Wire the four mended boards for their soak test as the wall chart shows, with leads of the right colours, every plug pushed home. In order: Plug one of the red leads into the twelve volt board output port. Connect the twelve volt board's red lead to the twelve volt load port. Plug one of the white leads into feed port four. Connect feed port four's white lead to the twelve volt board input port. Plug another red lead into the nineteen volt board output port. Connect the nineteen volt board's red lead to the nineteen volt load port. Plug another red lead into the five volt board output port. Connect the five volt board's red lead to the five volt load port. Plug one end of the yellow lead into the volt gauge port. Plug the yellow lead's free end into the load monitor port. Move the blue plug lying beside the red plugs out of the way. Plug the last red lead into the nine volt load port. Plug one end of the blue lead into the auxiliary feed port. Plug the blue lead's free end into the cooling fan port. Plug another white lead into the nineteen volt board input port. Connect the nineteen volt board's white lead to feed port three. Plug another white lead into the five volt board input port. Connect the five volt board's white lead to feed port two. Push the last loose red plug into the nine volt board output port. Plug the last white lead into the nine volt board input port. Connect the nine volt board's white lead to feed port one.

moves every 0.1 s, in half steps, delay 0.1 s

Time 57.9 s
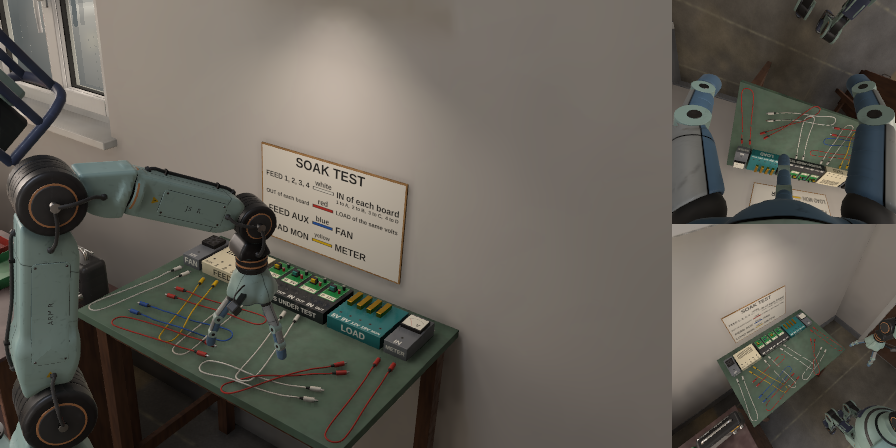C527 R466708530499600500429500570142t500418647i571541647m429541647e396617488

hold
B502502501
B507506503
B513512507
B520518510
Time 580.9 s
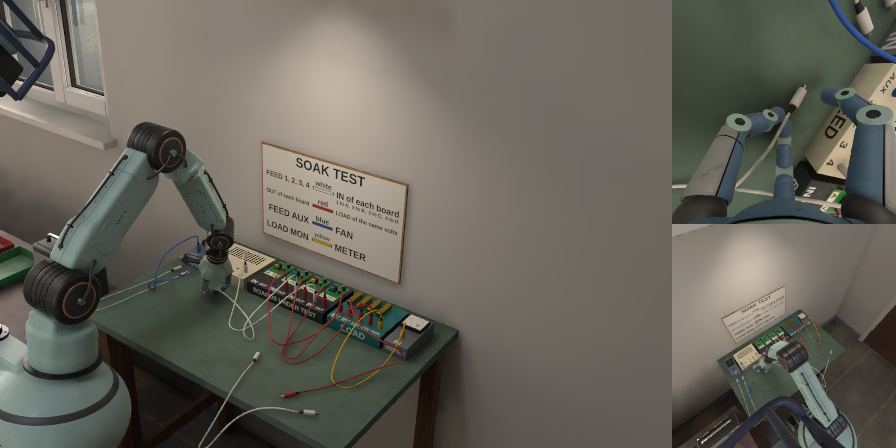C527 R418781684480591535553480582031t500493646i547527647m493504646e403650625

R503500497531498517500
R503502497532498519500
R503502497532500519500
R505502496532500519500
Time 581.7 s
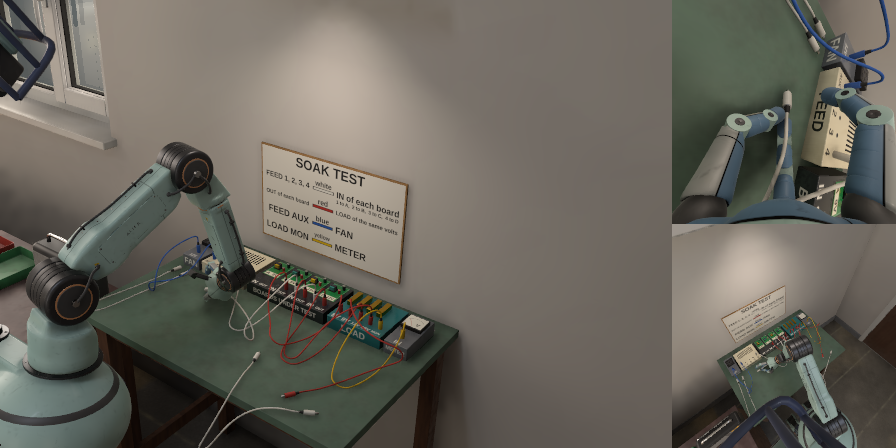C527 R418780683462562568560461570031t500493646i547527647m494504646e418660622

hold
hold
Ri487493500
Ri491495502
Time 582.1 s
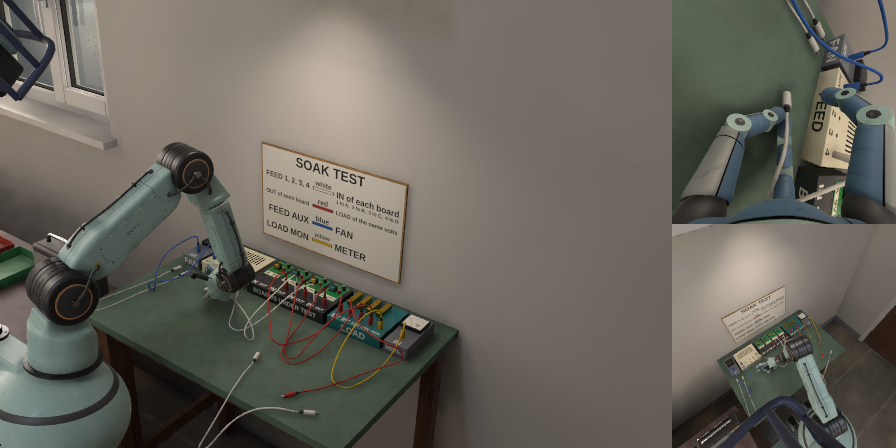C527 R418780683461562568560461570030t500493646i547527647m494504646e418660622

Ri494497503
Ri494496503
Ri493496502
Ri491495501
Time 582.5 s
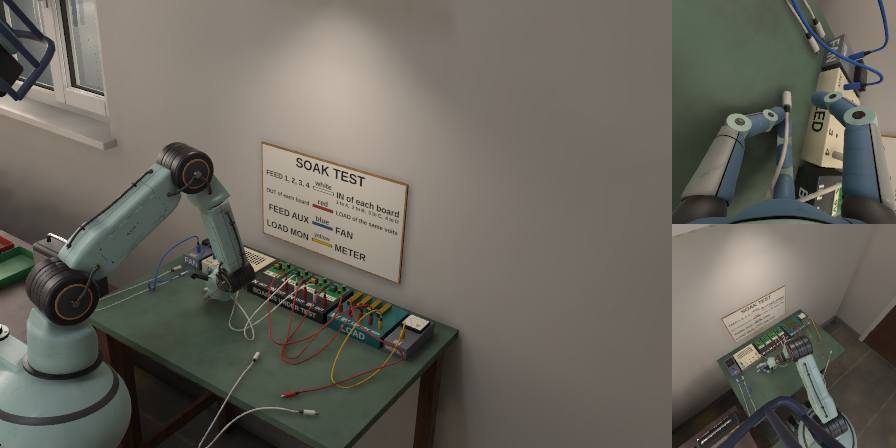C527 R418780683461562568560461570023t500493646i537521650m494504646e418660622

Ri490494500
Ri490494500
Ri489494499
Ri489494498
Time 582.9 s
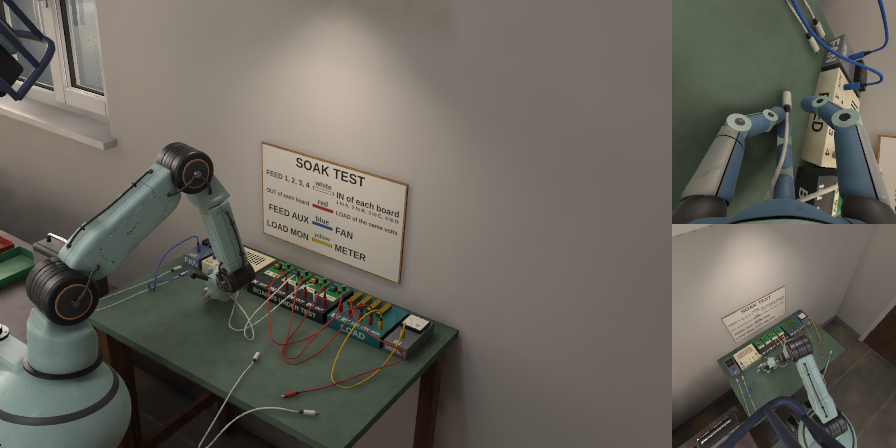C527 R418780683461562568560461570014t500493646i525514650m494504646e418660622

Ri489494498
Ri489494497
Ri489494497
R500498500i492495497
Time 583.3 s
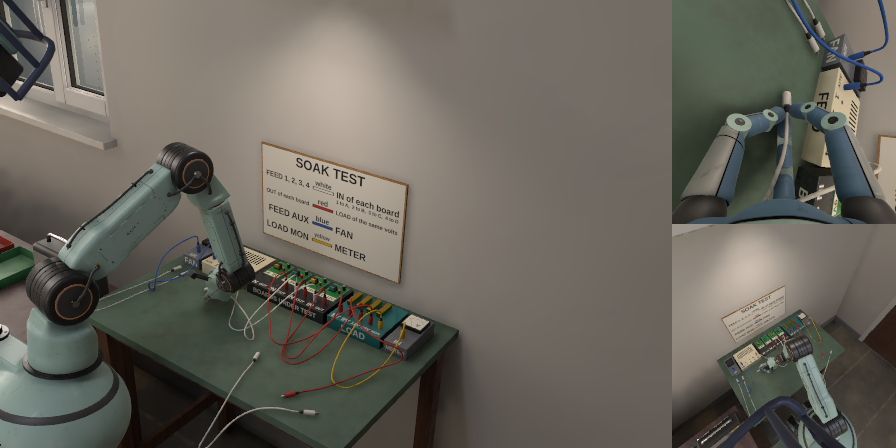C527 R418780683461562568560461570004t500492646i512507648m494504646e418660622

R500496500i491494496
R500496500i489493495
R500492500499500503500
R494470502492502512500t500503499
